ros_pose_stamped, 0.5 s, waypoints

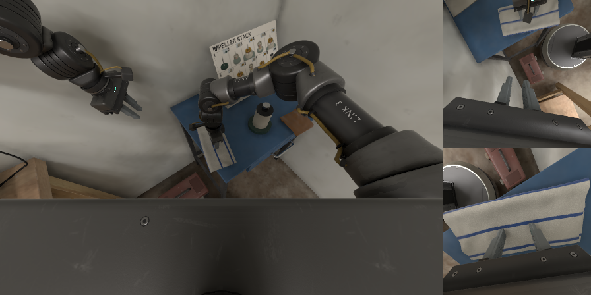R 478 33 818, 1 0 -100, 94 33 1, 50. L 458 287 1052, 15 -21 -97, -99 6 -16, 22. Base. Head 0 62. Camera 115 0 1440, 47 0 -88, 0 -100 0
right_pose: {position: {x: 0.4782, y: 0.0332, z: 0.8185}, orientation: {x: 0.577, y: 0.817, z: 0.003, w: 0.003}}
right_gripper: {position: 0.0500}
left_pose: {position: {x: 0.4585, y: 0.2872, z: 1.0522}, orientation: {x: 0.674, y: -0.728, z: 0.127, w: 0.018}}
left_gripper: {position: 0.0219}
base: {forward: 0.0000, left: 0.0000, turn_left: 0.000}
head: {pan: -0.001, tilt: 1.081}

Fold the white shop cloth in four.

right_pose: {position: {x: 0.4782, y: 0.0332, z: 0.8125}, orientation: {x: 0.577, y: 0.817, z: 0.005, w: 0.004}}
left_pose: {position: {x: 0.4590, y: 0.2875, z: 1.0523}, orientation: {x: 0.674, y: -0.728, z: 0.127, w: 0.018}}
base: {forward: -0.0002, left: 0.0000, turn_left: -0.001}
